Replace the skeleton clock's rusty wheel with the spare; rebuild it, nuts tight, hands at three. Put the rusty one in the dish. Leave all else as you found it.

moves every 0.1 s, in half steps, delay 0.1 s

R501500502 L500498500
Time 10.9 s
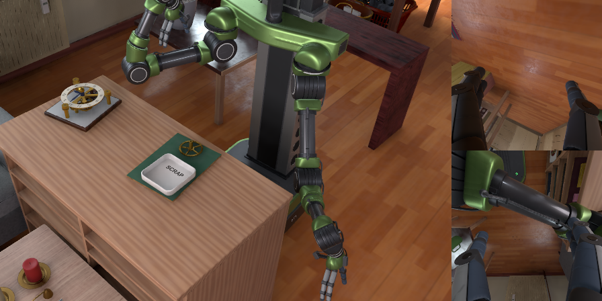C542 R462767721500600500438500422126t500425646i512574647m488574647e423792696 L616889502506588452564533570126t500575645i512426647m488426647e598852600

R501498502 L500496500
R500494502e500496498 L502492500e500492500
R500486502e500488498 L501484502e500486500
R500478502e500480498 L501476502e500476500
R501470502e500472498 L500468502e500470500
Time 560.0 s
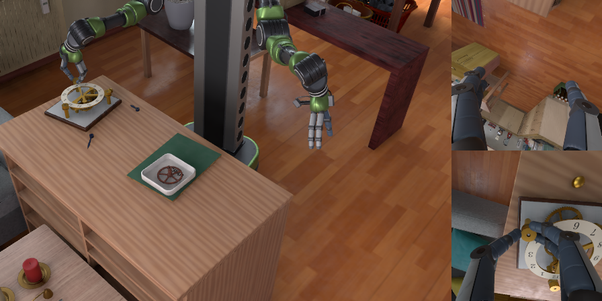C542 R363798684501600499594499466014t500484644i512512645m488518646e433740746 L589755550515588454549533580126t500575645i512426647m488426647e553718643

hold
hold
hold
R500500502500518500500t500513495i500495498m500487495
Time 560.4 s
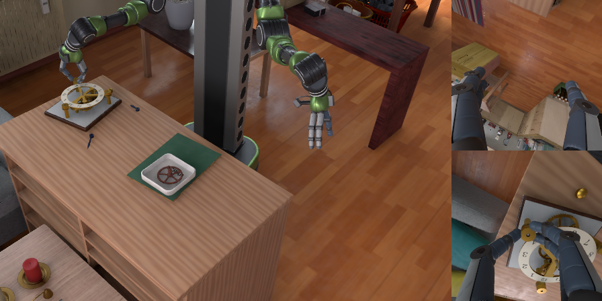C542 R363798684501600499599499486014t500484644i512513646m488518646e435740748 L589755550515588454549533580126t500575645i512426647m488426647e553718643

R500500502500534500500t500510496i500496498m500490496
R500500500500532500500t500503499i500499500m500497499
Rt500499500i500501500m500501500
Rt500498500i500503500m500501500
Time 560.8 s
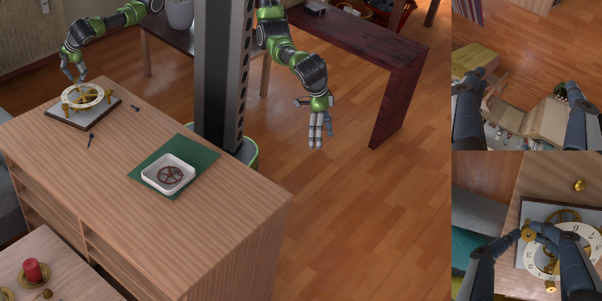C542 R363798684501600499596499472015t500483644i512513645m488519646e434740746 L589755550515588454549533580126t500575645i512426647m488426647e553718643

R500500500t500497500i500504500m500503500
Rt500496500i500506501m500504500
Rt500494500i500510501m500505500
Rt500496501i500510501m500505501
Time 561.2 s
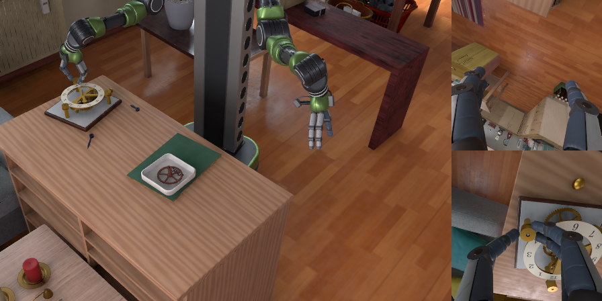C542 R363799684501600499596499471021t500480644i512516646m488521646e434740746 L589755550515588454549533580126t500575645i512426647m488426647e553718643

R500498502i500507501m500504501
R499488504500494500500i500502501m500504501
R499478504500488500500i500499500
R501466502500480500500m500499500
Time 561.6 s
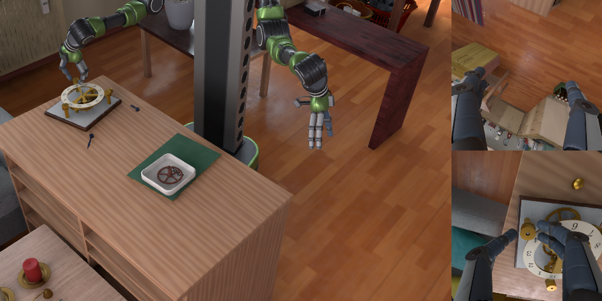C542 R363797683501600499596499472032t500476645i512525647m488526647e434740746 L589755550515588454549533580126t500575645i512426647m488426647e553718643

R506460499500474500500t500504500i500495500m500495500
R524466493500472500500t500505500i500495500m500494500
R544480486500474500500t500505500i500495500m500494500
R573494476498476500500t500504500i500495500m500494500
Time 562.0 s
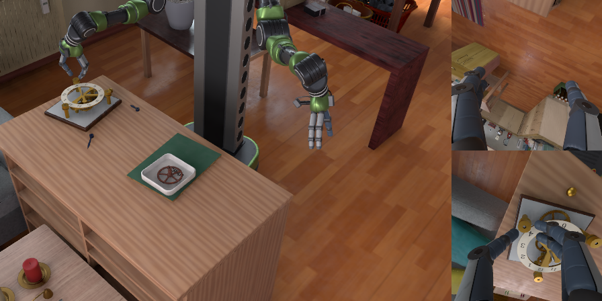C542 R365791683501600500599499487024t500479645i512520647m488522647e435740748 L589755550515588454549533580126t500575645i512426647m488426647e553718643

R594500468498474500500t500502499i500498499m500498499
R607504465500472500500t500508497i500494498m500494498
R611504462500472500500t500503499i500497499m500497499
R614504461500472498500t500507498i500494498m500493498
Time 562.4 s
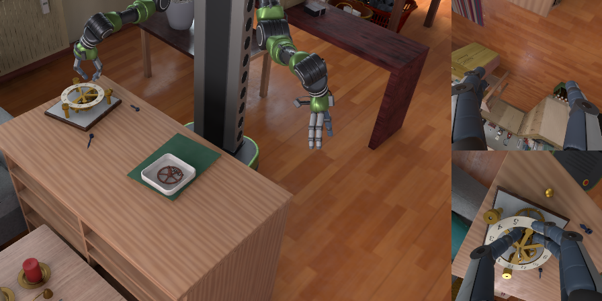C542 R382791677500600500600500504013t500485644i512515646m488516646e440741753 L589755550515588454549533580126t500575645i512426647m488426647e553718643

R614506461500470498500t500511496i500491497m500490497
R612508460500470498500t500496502i500503501m500502501
R611512462499472498500t500493503i500505502m500505502
R609524464499472498500
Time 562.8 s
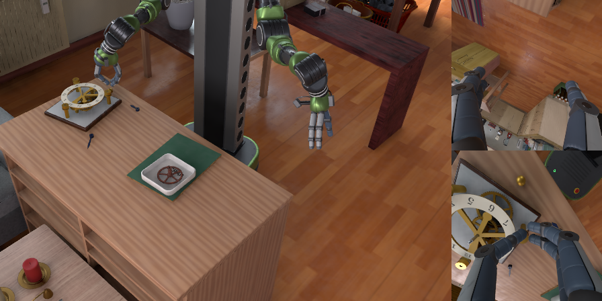C542 R403793669500600501598500522006t500489643i512512645m488512645e441741757 L589755550515588454549533580126t500575645i512426647m488426647e553718643

R604540467499474498500
R596550469500476498500
R583554470500478498500
R561548477499484498500
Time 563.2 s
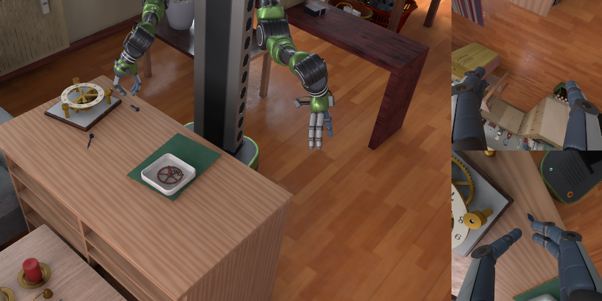C542 R421800663501600501593499537015t500483645i512515646m488516646e441741756 L589755550515588454549533580126t500575645i512426647m488426647e553718643

R538538488499490498500
R517524498
hold
hold
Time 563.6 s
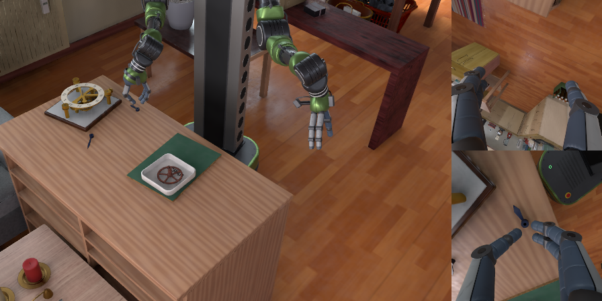C542 R428806661501600501590499543015t500483645i512516646m488516646e441741754 L589755550515588454549533580126t500575645i512426647m488426647e553718643

hold
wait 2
R494512501500502502500
R490526500500506502500
R490538500
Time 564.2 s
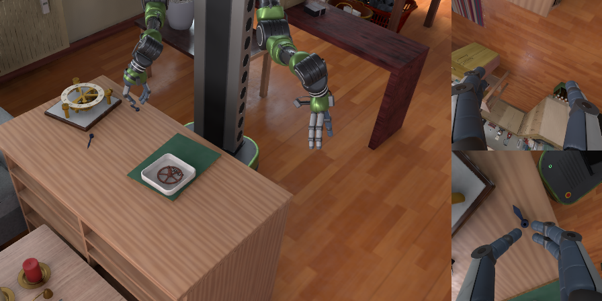C542 R428807660501600501590499543015t500483645i512516646m488516646e441741754 L589755550515588454549533580126t500575645i512426647m488426647e553718643

R494540499
R498534500
R500526502
hold
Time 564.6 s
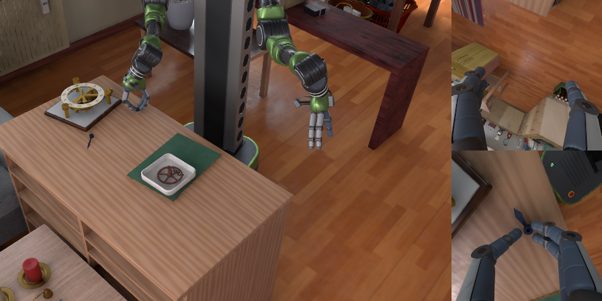C542 R427814660501600501591499540015t500483645i512516646m488516646e441741752 L589755550515588454549533580126t500575645i512426647m488426647e553718643

hold
Rt500504500i500496500m500496500
hold
Rm500496500
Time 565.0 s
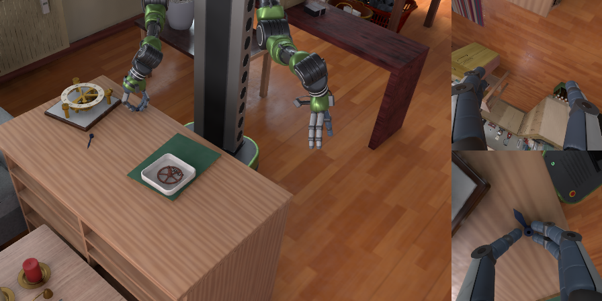C542 R427815660500600500592500540014t500484645i512515646m488516646e441741751 L589755550515588454549533580126t500575645i512426647m488426647e553718643

Rt500504500i500496500m500496500
Ri500496500m500496500
Rt500499500i500501500m500496500
Rt500501500i500499500m500499500
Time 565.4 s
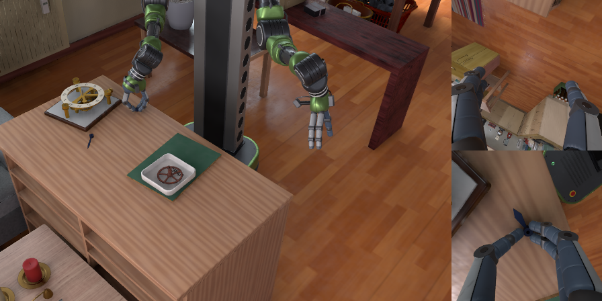C542 R426815660500600500592500540008t500487645i512512647m488511647e441741751 L589755550515588454549533580126t500575645i512426647m488426647e553718643

Rt500504499i500497499m500498499
Rt500508497i500494498m500496498
Rt500509497m500495498
Ri500494498
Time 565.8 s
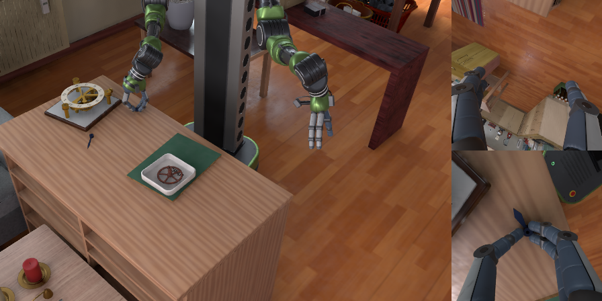C542 R427815660500600500592500540006t500487645i512511646m488510646e441741751 L589755550515588454549533580126t500575645i512426647m488426647e553718643

hold
Rm500495498
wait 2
R499488506
R495468505
R477438503500498500500
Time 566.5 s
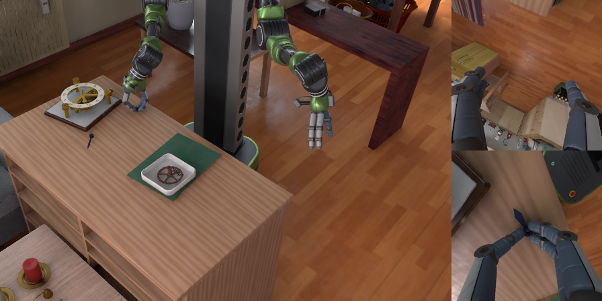C542 R427815660501600500591499540005t500488645i512511646m488510646e441741752 L589755550515588454549533580126t500575645i512426647m488426647e553718643

R456418502500496500500
R437408504500494500500
R425410505500492500500
R411428504500490500500
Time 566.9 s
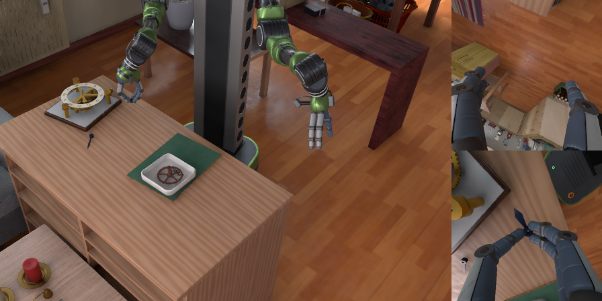C542 R420802660501600500591499542005t500488645i512511646m488510646e441741754 L589755550515588454549533580126t500575645i512426647m488426647e553718643

R396448505500488500500
R386466504500488500500
R382474503500488502500
R382480505500488502500
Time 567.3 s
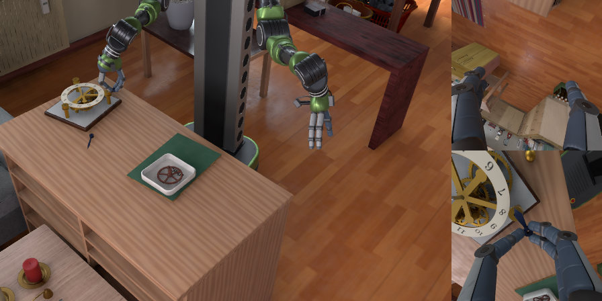C542 R403791660501600500587499548005t500488645i512511646m488510646e440741752 L589755550515588454549533580126t500575645i512426647m488426647e553718643

R384482506500486502500
R394484506500488502500
R411486504500490502500
R437500504500494500500
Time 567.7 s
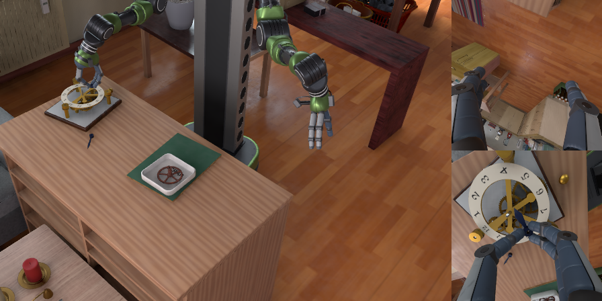C542 R382788660501600500583499555005t500488645i512511646m488510646e436740746 L589755550515588454549533580126t500575645i512426647m488426647e553718643

R465512502500496500500
R485516505
hold
hold
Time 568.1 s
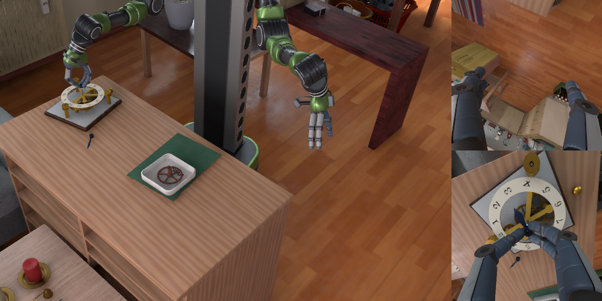C542 R374789660501600501582499558005t500488645i512511646m488510646e434740743 L589755550515588454549533580126t500575645i512426647m488426647e553718644

hold
R500500502t500508497i500493497m500494498
R500504500500494498500i500492497
R500508500502490499500t500509496m500493497
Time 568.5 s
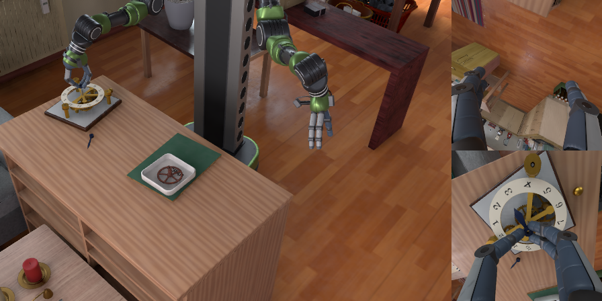C542 R373789661501600501581499558005t500488645i512511646m488510646e434740743 L589755550515588454549533580126t500575645i512426647m488426647e553718644

R501510502502492499500
R501510502502494499500
R501512502i500492497
R500512502
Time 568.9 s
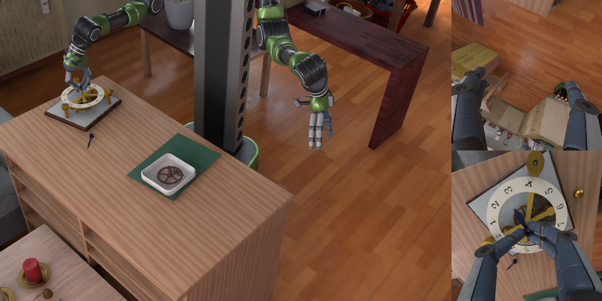C542 R374791660502600502579497562004t500489644i512511646m488510646e433740743 L589755550515588454549533580126t500575645i512426647m488426647e553718643

hold
hold
hold
R499498504
R499492504
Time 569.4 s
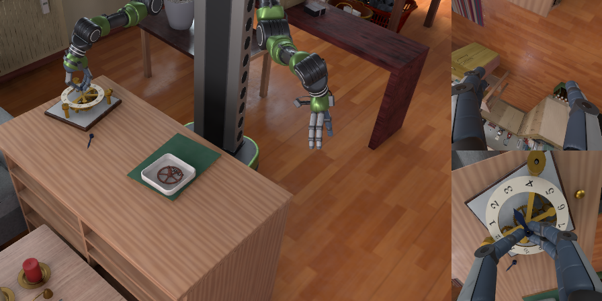C542 R374792660502600503578497562004t500489644i512511646m488510646e433740743 L589755550515588454549533580126t500575645i512426647m488426647e553718643

R500486502
R500482502
hold
hold
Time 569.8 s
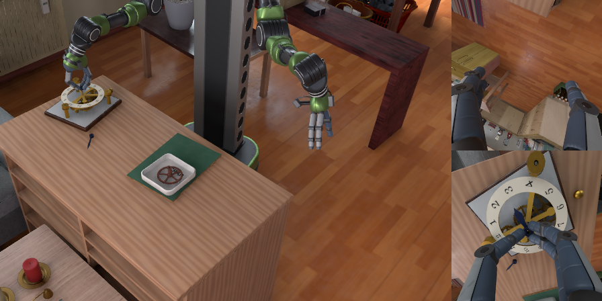C542 R374791660502600503578497562004t500489644i512511646m488510646e433740743 L589755549515588454549533580126t500575645i512426647m488426647e553718643

Rt500508497i500491496
hold
hold
hold
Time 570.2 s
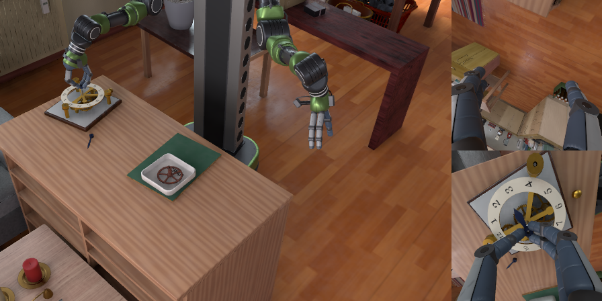C542 R374790660502600503578497562004t500489644i512510646m488510646e433740743 L589755550515588454549533580126t500575645i512426647m488426647e553718644

hold
R499502504500504498500
R499506504500506498500
R497510503
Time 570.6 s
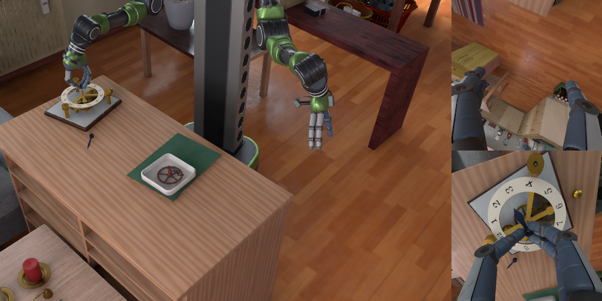C542 R374790660502600503578497562004t500489644i512510646m488510646e433740743 L589755550515588454549533580126t500575645i512426647m488426647e553718643

R498512501
R500512502
R500510502
hold
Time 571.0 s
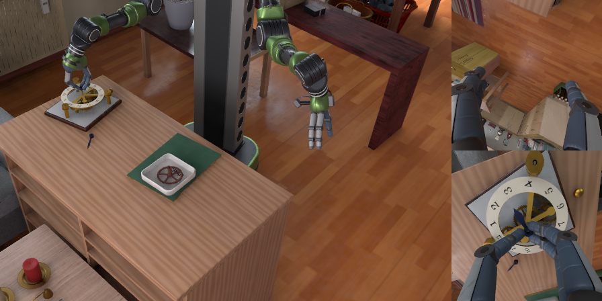C542 R373792660503600503580496560004t500489644i512510646m488510646e433740742 L589755550515588454549533580126t500575645i512426647m488426647e553718644

hold
hold
R499504504t500509497
R499508504t500510496i500491496m500492497
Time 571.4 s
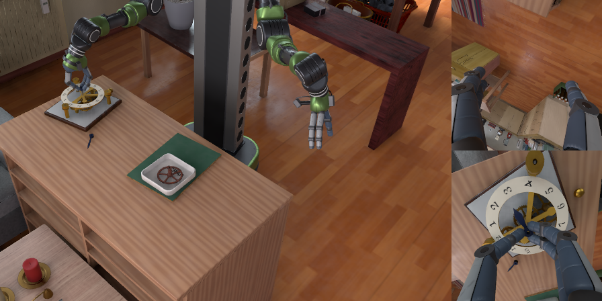C542 R373792660503600503580496560004t500489644i512510646m488510646e433740742 L589755550515588454549533580126t500575645i512426647m488426647e553718643

R499512504
R501516504
R501518504
hold
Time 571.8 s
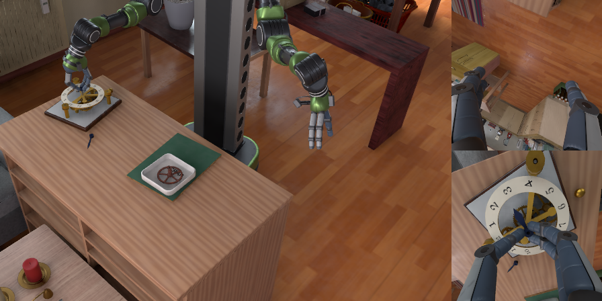C542 R373793660503600503580496560004t500489644i512510645m488510646e433740742 L589755550515588454549533580126t500575645i512426647m488426647e553718643

R499512504
hold
hold
hold
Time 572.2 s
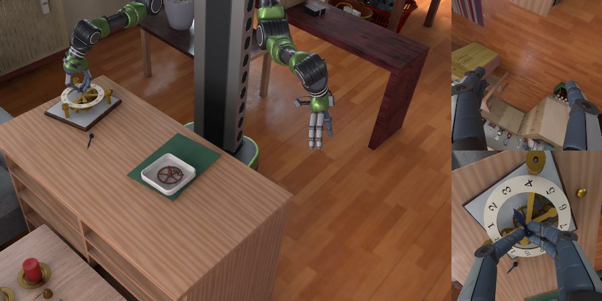C542 R373794660503600503580496560004t500489644i512510645m488510646e433740742 L589755550515588454549533580126t500575645i512426647m488426647e553718643

R499502504
R499498504
R499496504
hold
hold
